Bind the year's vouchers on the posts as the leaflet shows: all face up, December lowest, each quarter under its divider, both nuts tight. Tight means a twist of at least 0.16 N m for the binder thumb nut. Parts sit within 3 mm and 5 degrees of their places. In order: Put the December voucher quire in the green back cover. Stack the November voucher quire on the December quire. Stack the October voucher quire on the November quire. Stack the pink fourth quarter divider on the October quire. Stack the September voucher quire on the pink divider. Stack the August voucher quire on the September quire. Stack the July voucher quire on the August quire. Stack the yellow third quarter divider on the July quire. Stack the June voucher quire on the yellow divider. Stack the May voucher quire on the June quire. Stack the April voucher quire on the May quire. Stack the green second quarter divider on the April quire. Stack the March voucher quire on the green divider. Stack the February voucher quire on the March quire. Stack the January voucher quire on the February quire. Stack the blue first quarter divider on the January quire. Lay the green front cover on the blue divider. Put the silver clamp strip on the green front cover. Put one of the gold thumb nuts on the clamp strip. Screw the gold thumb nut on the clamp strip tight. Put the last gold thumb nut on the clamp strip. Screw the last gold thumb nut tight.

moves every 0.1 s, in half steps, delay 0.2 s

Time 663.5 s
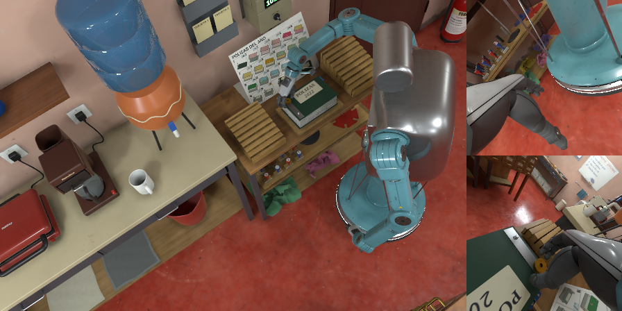C559 R495869526500600500434500425045t516517624i524577625m506578626e569815585 L564976389504599487532486406096t515512623i521394624m504394625e595861381

hold
R502500500t500503500i500498501m500497500
Rt500509500i500492501m500491500
Rt500512500i500488500m500487500
Rt500512500i500486500m500487500
Rt500511500i500493500m500494500
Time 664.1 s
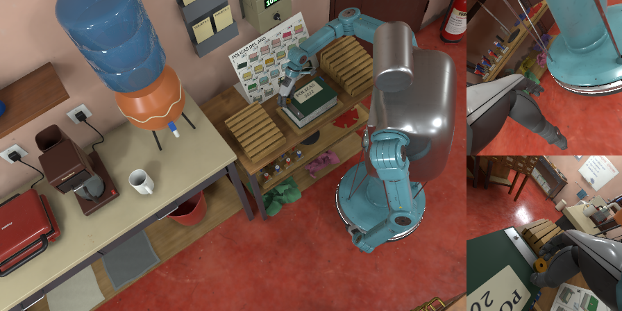C559 R496869526500600500434500425035t515522625i524572626m506571626e570815585 L564976389504599487532486406096t515512623i521394624m504394625e595861381

Rt500498499i500496499m500499499
Rt501511497i499494498m500494497
Rt502522492i498490496m500489495
Rt503526491i498488496m499488495
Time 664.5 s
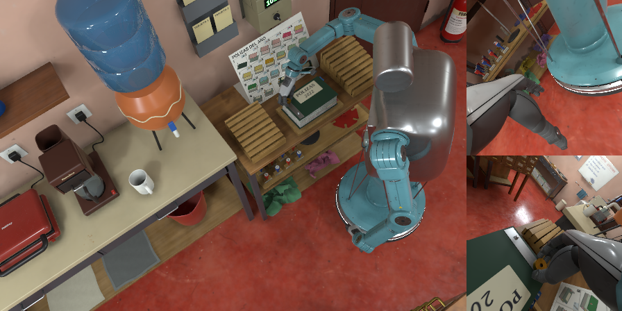C559 R496869526500600500434500425024t515525625i525564626m506565626e570815585 L564976389504599487532486406096t515512623i521394624m504394625e595861381

hold
Rm499488495
Ri497488496
Rt503522493i497489496m500490496
R500500498500502500500t503524492i497488496m500489496
R500500498500514500500t503527491i498486496m500487495
R500498500500524500500t504529489i498486495
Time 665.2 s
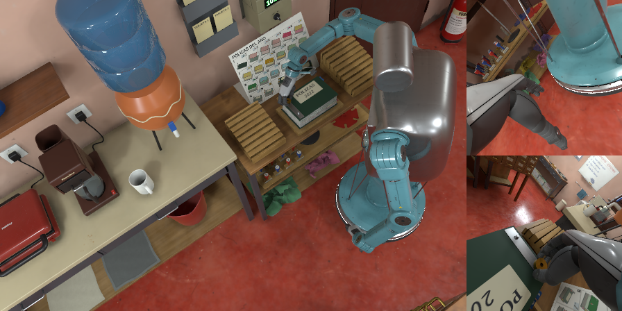C559 R496869526500600500434500425021t515527624i524563625m506563625e570815585 L564976389504599487532486406096t515512623i521394624m504394625e595861381

R500498500500530500500m500487494
R500500500500532500500i497486495m500486494
R500500500500532500500
R500500500500532500500e502500502
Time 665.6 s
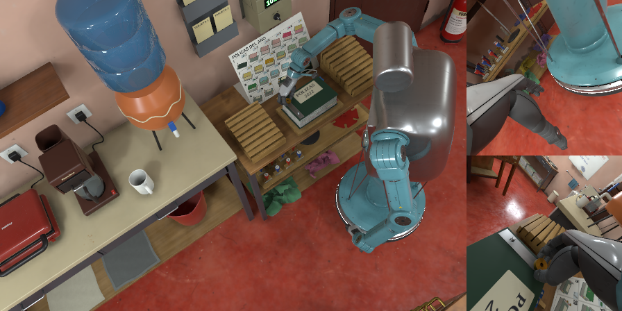C559 R496869526500600500422500438020t512528624i525562625m506563625e571815585 L564976389504599487532486406096t515512623i521394624m504394625e595861381

R500498500500532500500t510528490
R498498500500530500500
R498500500500524500500t513528490m498485493
R500498500500516500500
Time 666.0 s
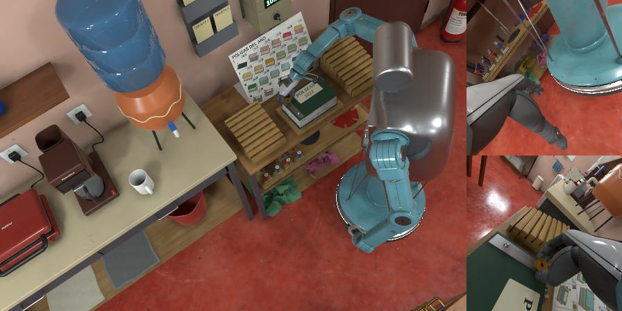C559 R496869526500600500410500457019t509528624i524561625m507564626e572816586 L564976389504599487532486406096t515512623i521394624m504394625e595861381

R500498500500512500500t514527491i497488496
R500500500500512500500
R500498500500512500500t515528490m500486494
R500500500500496500500
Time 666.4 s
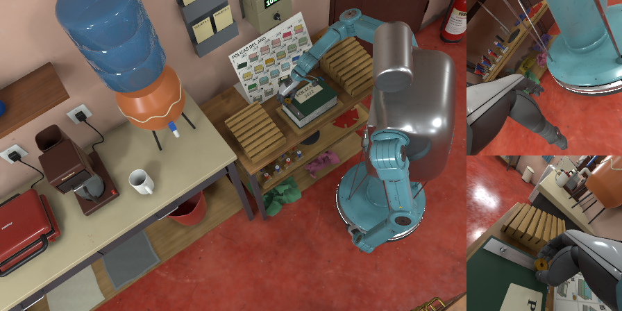C559 R496869526500600500405500467019t509528624i524562625m506563625e571817585 L564976389504599487532486406096t515512623i521394624m504394625e595861381

hold
Rt515528490
hold
hold
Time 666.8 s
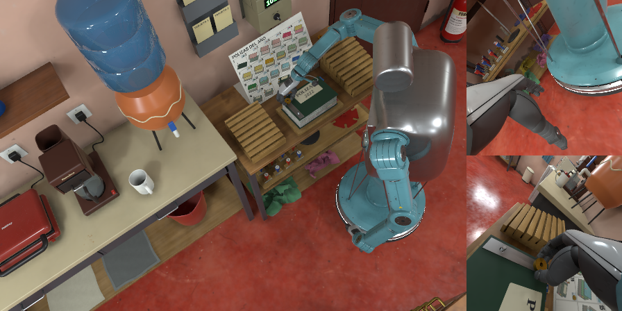C559 R496869527499600500406499466020t511527624i524562625m506563625e572817585 L564976389504599487532486406096t515512623i521394624m504394625e595861381

Rt509517495i498492497m499492496
Rt502503500i500499500m500498500
Rt500499500i500501500m500501500
Rt500499500i500501500m500501500
Rt501499500i500502500m500502500
Rt501498500i500503500m500502500
Rt503494500i500508500m500507500
Rt504491500i500510500m500510500
Rt504494500
Rt502498500m500504500
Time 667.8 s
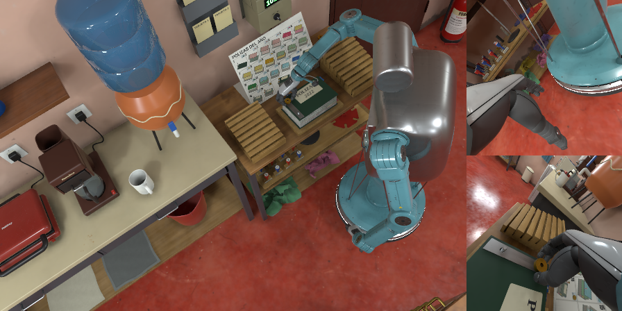C559 R496869526500600500406499467030t511523624i524567626m507568626e572818585 L564976389504599487532486406096t515512623i521394624m504394625e595861381

hold
Rt501501500
R500494500
R500482500
R500468500
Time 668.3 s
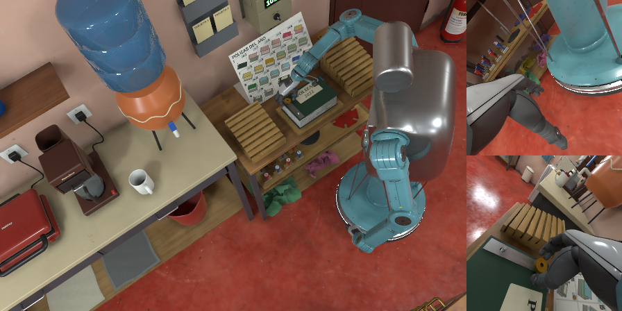C559 R496869526500600500406499467043t514518624i524575626m507576626e572818585 L564976389504599487532486406096t515512623i521394624m504394625e595861381

R502454500
R511448511500504500500
R529456531500510500500
R549470552500514500500
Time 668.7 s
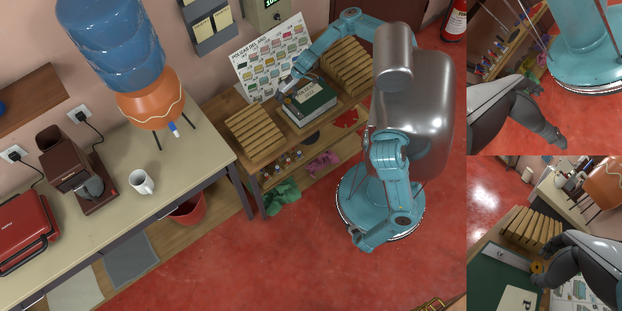C559 R496863526499600500406499467042t515518624i524575626m507576626e571815586 L564976389504599487532486406096t515512623i521394624m504394625e595861381

R562484567500518498500
R569492572500520498500
R571494574500522500500
R571496574500522500500
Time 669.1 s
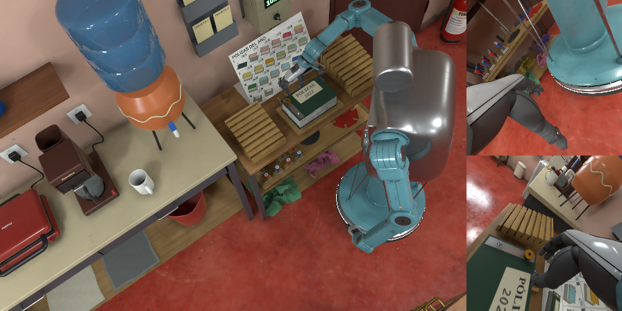C559 R505856536499600500403499476042t515518624i524575626m507576626e582810592 L564976389504599487532486406096t515512623i521394624m504394625e595861381

R569496574500520498500
R569496572500520498500
R569496572500522498500
R571494574500522498500
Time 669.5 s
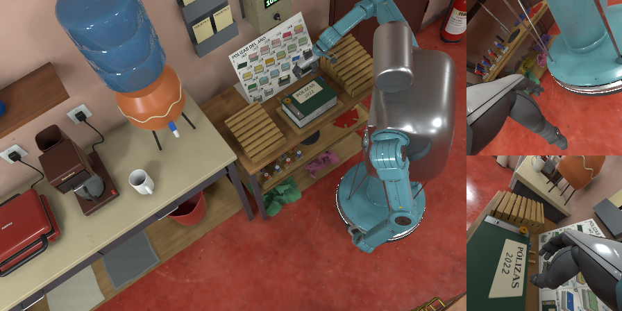C559 R520855552499600500400499492042t515518624i524575626m507576626e604804598 L564976389504599487532486406096t515512623i521394624m504394625e595861381

R571496574500520498500
R569496574502520500500
R569496574502520500500e588454470
R565496576500522500500
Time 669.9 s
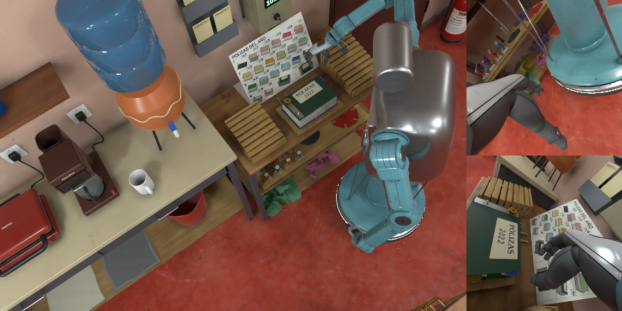C559 R535854567500600500400500507042t515518624i524575626m507576626e625793597 L564976389504599487532486406096t515512623i521394624m504394625e595861381

R556498583500522498500
R546502588500522498500
R533504593500522500500
R519506599500522500500
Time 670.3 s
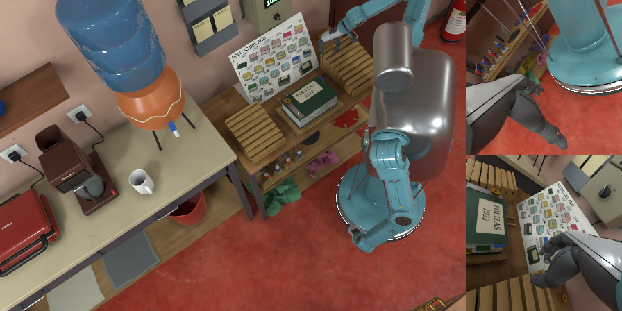C559 R549853584500600500403500523042t515518624i524575626m507576626e642783590 L564976389504599487532486406096t515512623i521394624m504394625e595861381

R505510600500520500500
R493512599500520500500
R485512600502520500500
R481512600502518500500
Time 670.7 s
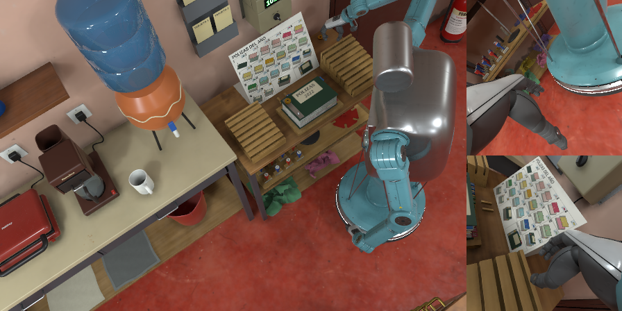C559 R554854604500600499407500538042t515518624i524575626m507576626e644781588 L564976389504599487532486406096t515512623i521394624m504394625e595861381

R481514598502518500500
R481516598502518500500
R481518598502518500500
R482532586500516500500
